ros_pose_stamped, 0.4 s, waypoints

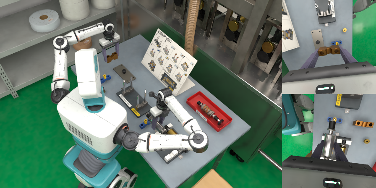R 297 -235 135, -13 4 -99, 94 -31 -14, 44. L 534 289 219, 0 0 -100, -95 31 0, 84. Base. Camera -440 -624 1422, 53 36 -77, 57 -82 0
right_pose: {position: {x: 0.2973, y: -0.2346, z: 0.1349}, orientation: {x: -0.809, y: -0.584, z: 0.042, w: 0.057}}
right_gripper: {position: 0.0436}
left_pose: {position: {x: 0.5341, y: 0.2891, z: 0.2194}, orientation: {x: -0.587, y: 0.810, z: -0.001, w: 0.001}}
left_gripper: {position: 0.0837}
base: {forward: 0.0000, left: 0.0000, turn_left: 0.000}

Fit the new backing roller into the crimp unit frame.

right_pose: {position: {x: 0.3718, y: -0.1048, z: 0.2087}, orientation: {x: -0.810, y: -0.586, z: 0.020, w: 0.027}}
right_gripper: {position: 0.0335}
left_pose: {position: {x: 0.5331, y: 0.2894, z: 0.2210}, orientation: {x: -0.587, y: 0.810, z: -0.001, w: 0.001}}
left_gripper: {position: 0.0735}
base: {forward: -0.0003, left: 0.0000, turn_left: 0.000}
